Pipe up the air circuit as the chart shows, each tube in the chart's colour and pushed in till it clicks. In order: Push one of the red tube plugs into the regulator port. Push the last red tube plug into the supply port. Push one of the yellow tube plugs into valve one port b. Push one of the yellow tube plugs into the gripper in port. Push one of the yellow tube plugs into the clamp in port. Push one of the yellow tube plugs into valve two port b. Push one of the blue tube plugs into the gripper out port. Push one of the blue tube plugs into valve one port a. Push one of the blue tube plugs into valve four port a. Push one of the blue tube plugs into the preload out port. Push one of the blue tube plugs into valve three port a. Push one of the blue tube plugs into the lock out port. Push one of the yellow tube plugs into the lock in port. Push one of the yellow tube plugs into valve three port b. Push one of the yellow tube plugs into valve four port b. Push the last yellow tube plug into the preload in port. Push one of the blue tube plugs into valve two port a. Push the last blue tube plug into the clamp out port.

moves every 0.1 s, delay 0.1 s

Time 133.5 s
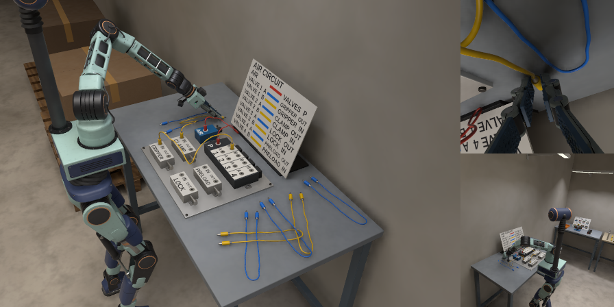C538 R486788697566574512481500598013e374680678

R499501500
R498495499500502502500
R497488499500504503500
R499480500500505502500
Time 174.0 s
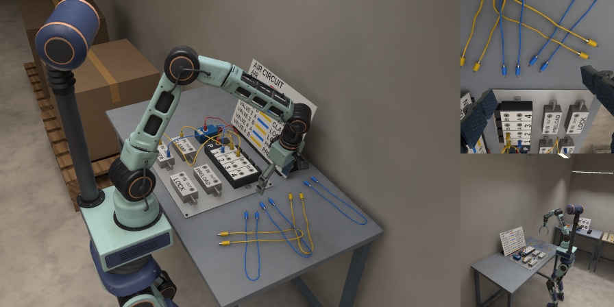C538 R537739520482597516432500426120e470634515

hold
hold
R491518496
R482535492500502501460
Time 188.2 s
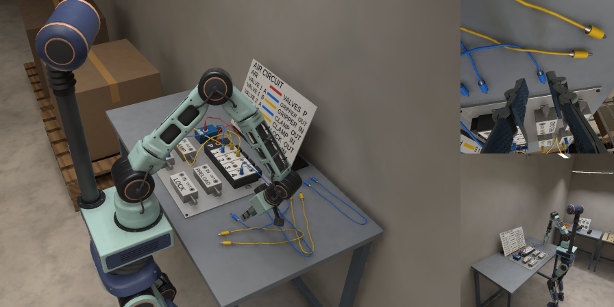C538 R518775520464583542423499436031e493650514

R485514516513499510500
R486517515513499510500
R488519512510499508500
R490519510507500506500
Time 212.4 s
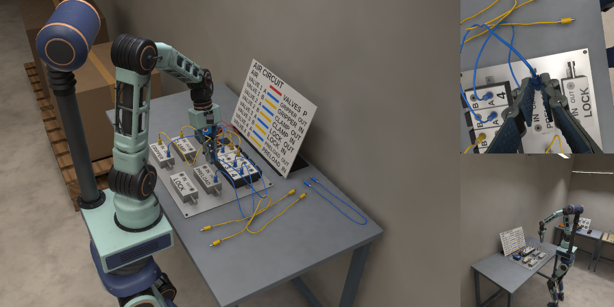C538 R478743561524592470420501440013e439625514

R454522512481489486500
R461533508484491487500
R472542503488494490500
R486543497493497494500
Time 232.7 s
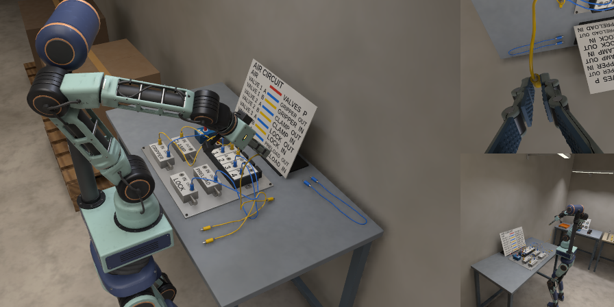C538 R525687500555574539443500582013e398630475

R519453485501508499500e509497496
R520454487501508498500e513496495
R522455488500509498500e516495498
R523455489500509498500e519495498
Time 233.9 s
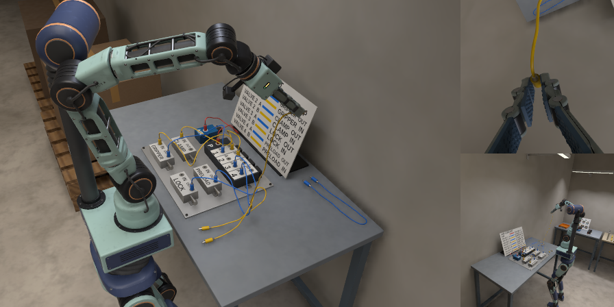C538 R542649489566571525464500593013e412626473

hold
hold
hold
hold
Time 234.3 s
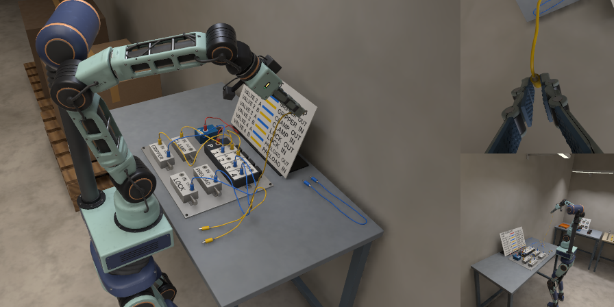C538 R542649489566571526464500593013e412626473

hold
hold
R494497512500495501500
R487494525499489502500
R483492533498485503500
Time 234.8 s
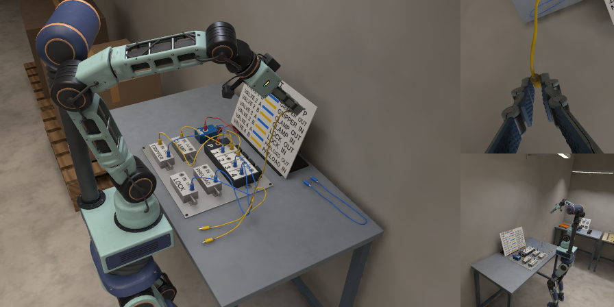C538 R539648494563572530457500590013e412626473

R481491537498484503500
R481491538499484503500e508499496
R481491539499483503500e509499496
R481492538498484503500
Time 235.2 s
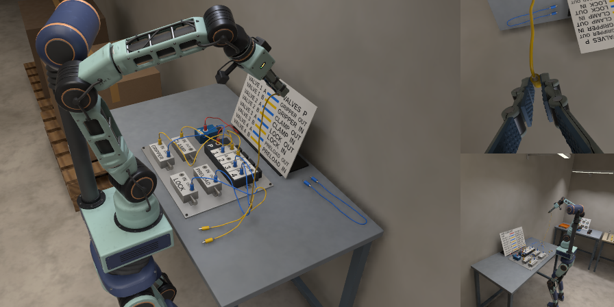C538 R530644512550576543434500576013e415626471

R481492539498484503500
R481492539498484502500
R481493538498485502500
R481493538498485502500
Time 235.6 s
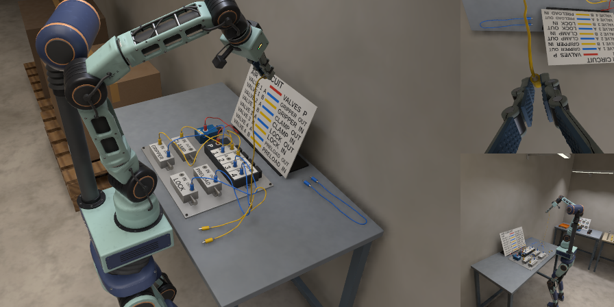C538 R522640529537579549419501559013e420625474

R481493540498485502500
R482494538498486502500
R482494537498487502500
R485495531499489501500
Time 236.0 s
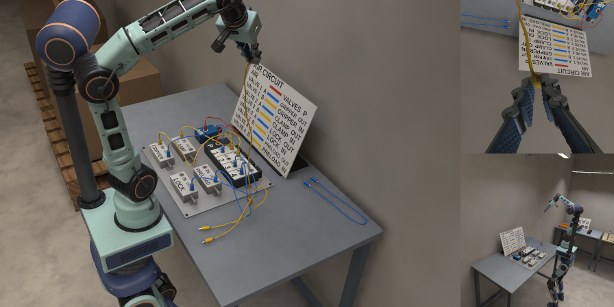C538 R515638544526581552410500543013e425623479

R488496524499491501500e511499504
R493498513
R498499504
hold
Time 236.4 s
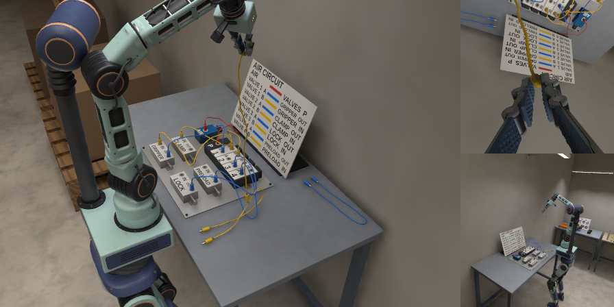C538 R512637550521582553407500536013e428623480

hold
hold
hold
hold
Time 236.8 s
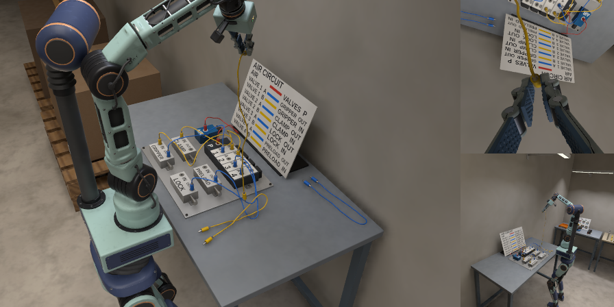C538 R512637550521582553407500536013e428623480

hold
hold
hold
hold
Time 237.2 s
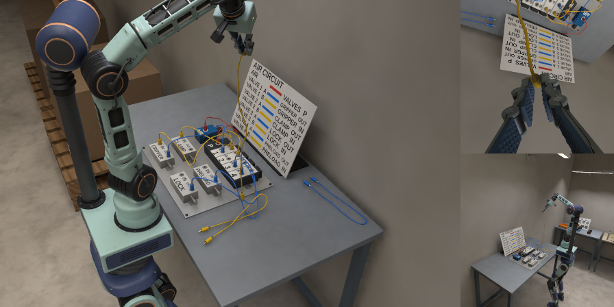C538 R512637550521582553407500536013e428623480

hold
hold
hold
hold
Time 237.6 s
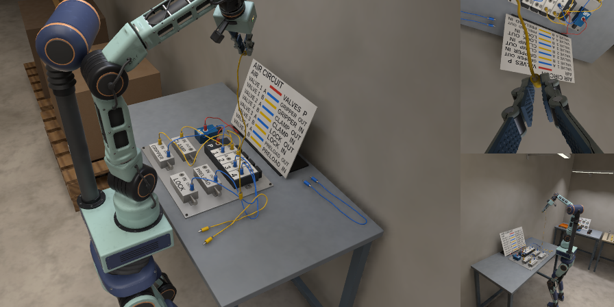C538 R512637550521582553407500536013e428623480

hold
hold
hold
hold
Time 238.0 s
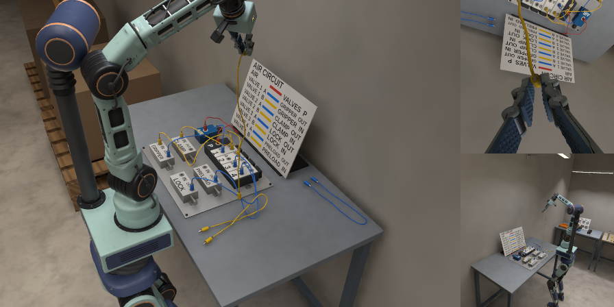C538 R512637550521582553407500536013e428623480

hold
hold
hold
hold
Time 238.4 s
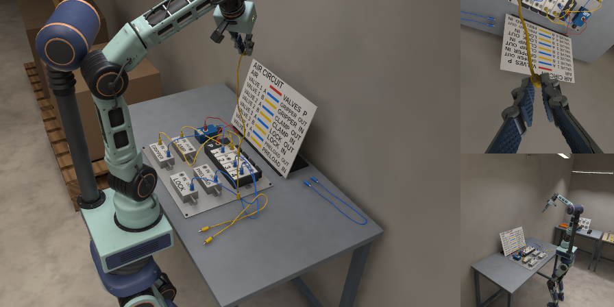C538 R512637550521582553407500536013e428623480

hold
hold
hold
hold
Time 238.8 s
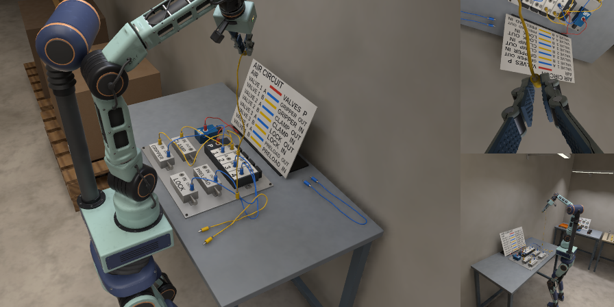C538 R512637550521582553407500536013e428623480

hold
hold
hold
hold
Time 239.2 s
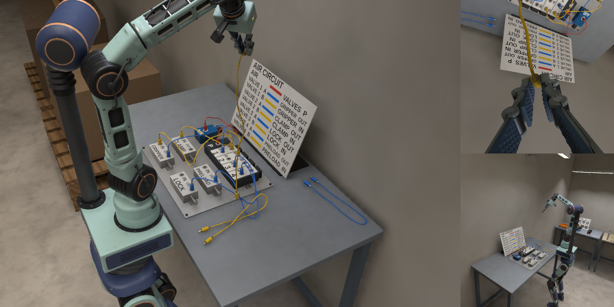C538 R512637550521582553407500536013e428623480

hold
hold
hold
hold
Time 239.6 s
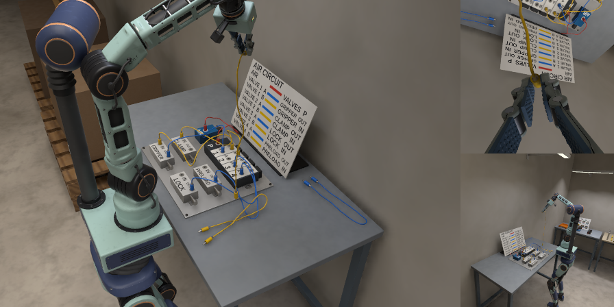C538 R512637550521582553407500536013e428623480

hold
hold
hold
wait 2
R507499490501501500500
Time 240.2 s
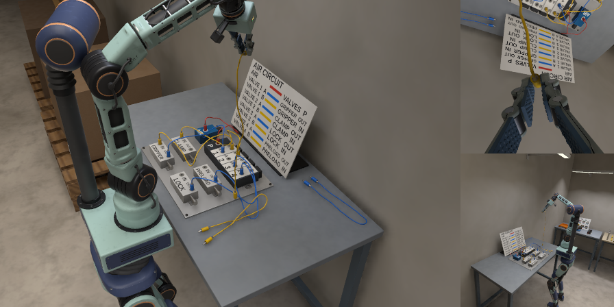C538 R512637550521582553407500536013e428623480

R515497480502503499500
R520497474503504499500
R520498475502504499500
R519499476501503499500e505500499
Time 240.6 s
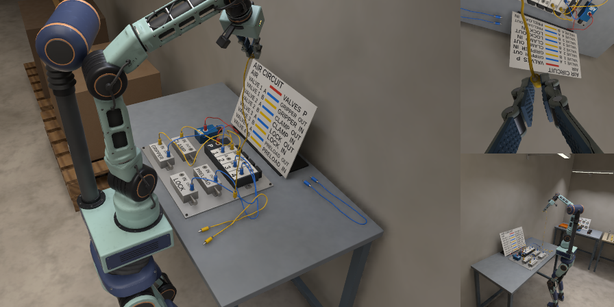C538 R519636540524580555409500541013e428623480

R519500475501503499500e506500498
R520502474e506500504
R520505475501502499500e507499509
R519508476e508499511
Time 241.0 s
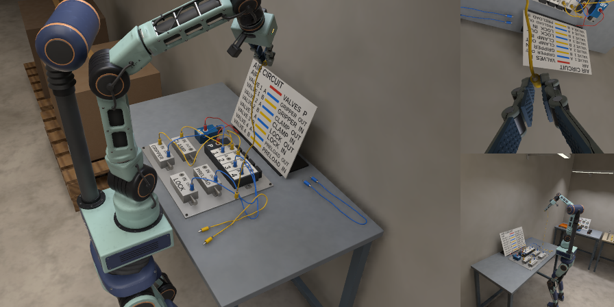C538 R528637530527579556410500543013e431623482

R518510476499501500500e511499512
R518512476
R518515478498500501500
R518516477498500501500
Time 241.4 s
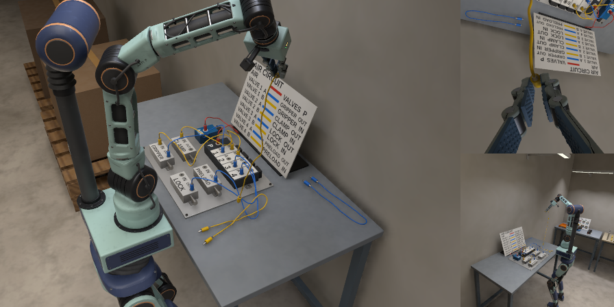C538 R536643518526580554410500544013e437622488

R516518480497500501500
R510528487492495503500
R504539495487489505500
R499545504484486505500
